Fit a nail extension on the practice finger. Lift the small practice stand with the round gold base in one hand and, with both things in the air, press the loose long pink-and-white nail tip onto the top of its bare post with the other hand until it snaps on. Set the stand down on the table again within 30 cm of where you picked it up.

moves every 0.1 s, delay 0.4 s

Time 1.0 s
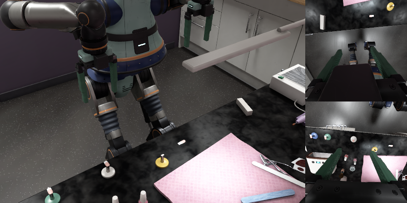C537 R467628426500600500582500557080e406583461 L542618492500600500418500443080e578571553

hold
R503503501499504498500 L499504497
R507509502498511495500 L498509492
R510514502497518492500 L497515487
R512517503497522490500 L497518485499500499500
R515519504497525488500 L497521483
R517522504497528486495 L496524481499500499494
R519524503499531484500 L495527479498500499500
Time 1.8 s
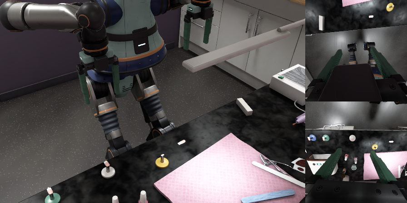C537 R470631426505600497588497548080e405584461 L541621490500600500418500443080e578571552

R520525503501532481492e484513505 L495529479498499499488
R521526504503534479500e483513506 L496532479
R521527504505535477494 L495533478499500499492
R522528504507534475500 L495535479498500499500
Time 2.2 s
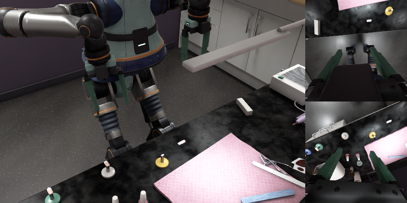C537 R477641428523596486597477505075e397591462 L539632481501600499417500444074e575577544

R522528503509534474494 L495536480498500499493
R522527502511532473500 L497536481498500499500e490516485
R521526502512529473500 L497535482498500499500
R519524502512525474495e499525498 L497532485498500499494
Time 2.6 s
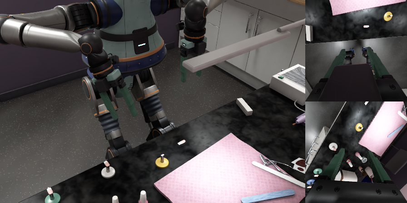C537 R486651429542588476579452462063e393595464 L537645473502600498418501443060e572582538

R518523502513523475500 L497532487
R515521500513520477500 L498529487499500499500
R512516501511515481500 L498523491
R507510501507508488500 L499513495
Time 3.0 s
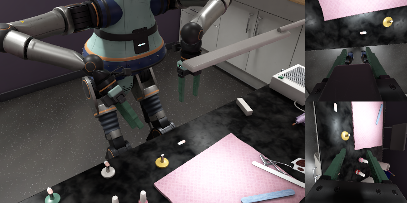C537 R496664430562570464524439424052e391606464 L535662464504600495418500443047e566592530

R505505500504505492500 L499508497499500500500
R504505499504504493500 L500507497
R504506499504504494500 L500508498
R505505500504504494500e500516502 L499508498
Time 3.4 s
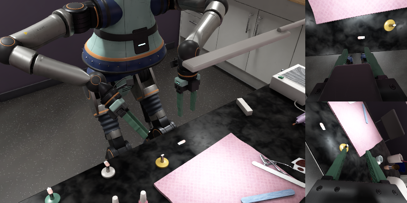C537 R501671430571557459491450414052e392614463 L534672460505600494418501443047e563598527

R506505501504504494500e498527506 L499508497499499499500
R504506500504504494500e496530509 L500507497
R503506499503505493500e496531512 L499507497
R505506500504505492500e497535514 L499509497
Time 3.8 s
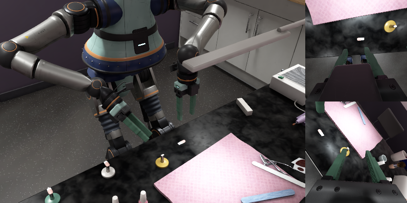C537 R503673430574553458483455412052e392617463 L534675459504600494418500443047e562600526

R505507500506505491500e499540518 L499512497
R506508499507505490500e500541521 L500513497
R505509498507506489500e503540523 L500513497499500500500
R506509499507506489500e505538524 L499513496
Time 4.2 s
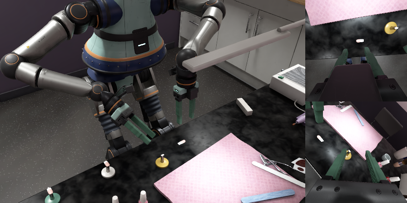C537 R506676430576548456471464411052e391633468 L533679458505600493419500442047e561602525

R507510499508507487500e508538527 L499515495499500499500
R510514498511508482500e513543534 L499521495
R509516497510506485500e515537530 L499523495
R508516498506503492500e514524520 L499521496
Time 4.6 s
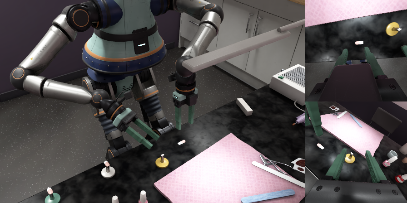C537 R508680430580540455460479411052e392649477 L533685456505600492419500442047e559606524

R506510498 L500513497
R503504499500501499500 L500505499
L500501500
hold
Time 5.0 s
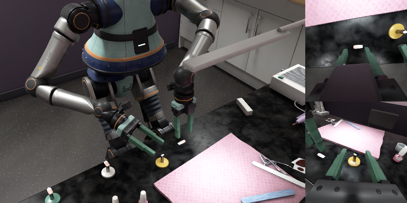C537 R512686429583530452450500413052e398664489 L533694454506600492419500442047e556612522

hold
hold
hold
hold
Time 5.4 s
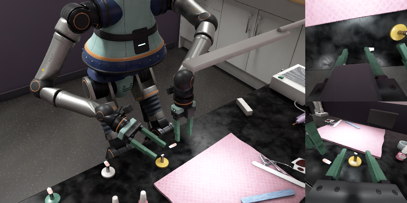C537 R512687428583529452449500414052e399665490 L533695454506599492419500442047e555613522

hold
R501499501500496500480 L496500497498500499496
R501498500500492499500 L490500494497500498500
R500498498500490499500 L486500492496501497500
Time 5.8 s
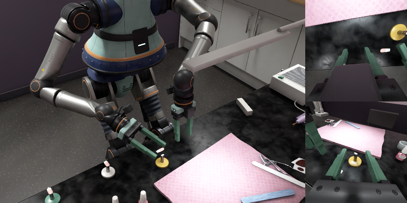C537 R512687429583529452449500414052e399665490 L533695454506599492419500442047e555613522

R501499499500488499500 L484500490495501496500
R501499498499489499500 L484500490495500496500
R499501498500491499500 L485500491496500497500
R499502498500491500500e507463471 L485500492496500497500
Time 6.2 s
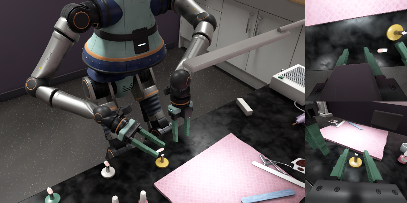C537 R513687429587528460458500409032e396658482 L529695452509599488418500442043e552613521

R499502498500491500500 L484500491495500497500
R498502498500493500500 L484500490495501497500
R498502500500496500500 L486501491496501497500e487507498
L490502494497500498500
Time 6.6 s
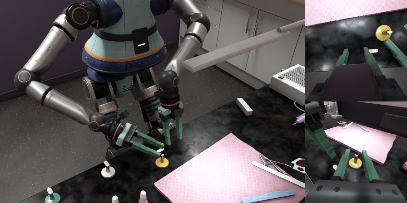C537 R513687428593526473472500404032e397642468 L522695448514597481418500443043e546613519

L495501497
L499501499499500499500
L500501500
hold
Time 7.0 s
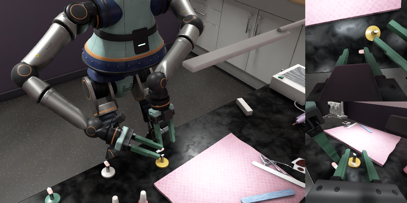C537 R512687427594526479478500402032e399636464 L516696445517596476418500443043e541614518

R501500501500500500491
L498501499499500499500
R500500500 L497502498498500499500e499506500
L496503498498500499500e499507501
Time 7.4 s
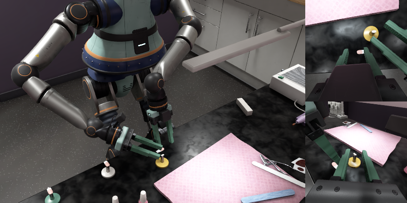C537 R513687427594526479479500402032e399636464 L516696445518595474418500443043e540615518

L498503498498500498500e497505500
L497502498498500498500e497504500
L497503498498500498500e498506501
L496503498497500499500e499506500
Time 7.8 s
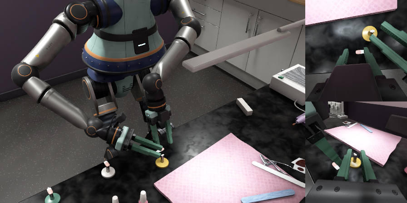C537 R513687427594526479479500402023e399636464 L515697444519594473418500443043e539616518

L497503498497500499500e499507500
L498504498498500498500e497509501
L498504498498500498500e498510502
L498505499e499510502
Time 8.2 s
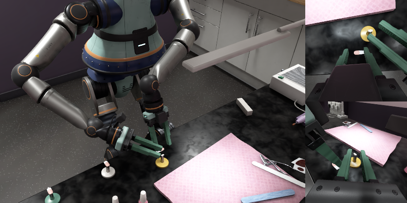C537 R513687427594526479479500402023e399636464 L513698443522593469418500443043e538619518

L500505500e499509501
L500504500e499507501
L500502500e499506500
L500503500
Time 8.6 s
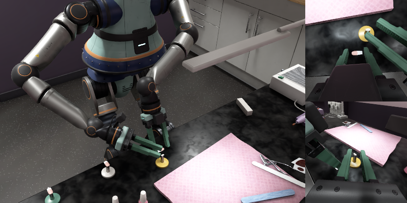C537 R513687427594526479479500402023e399636464 L512699442523591466418500443043e537622519

L500503500
L500500500
hold
hold
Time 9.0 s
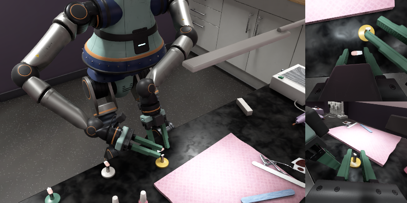C537 R513687427594526479479500402023e399636464 L512701442523591466418500443043e537625519

hold
hold
hold
L500500500500500500496
hold
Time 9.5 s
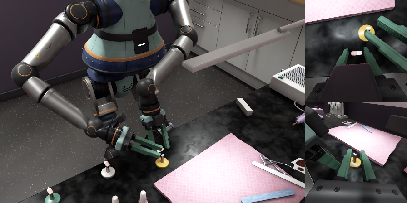C537 R513687427594526479479500402023e399636464 L512701442523591466418500443043e537626519

L500500500500500500496
hold
L500500500500500500496
hold
L500500500500500500496
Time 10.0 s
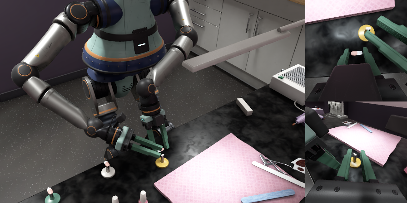C537 R513687427594526479479500402023e399636464 L512701442523591466418500443035e537626519

hold
L500499500
L501493500
L502486501
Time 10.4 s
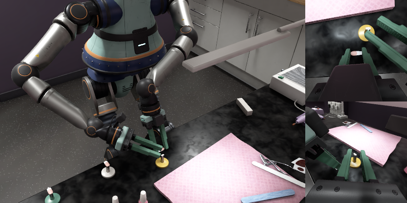C537 R513687427594526479479500402023e399636464 L512701442523591466418500443032e537626519

L503479501500501500500
L504475501500502500500
L506471501501503500500
L508470502501504500500
R501502500 L509469502500504500500
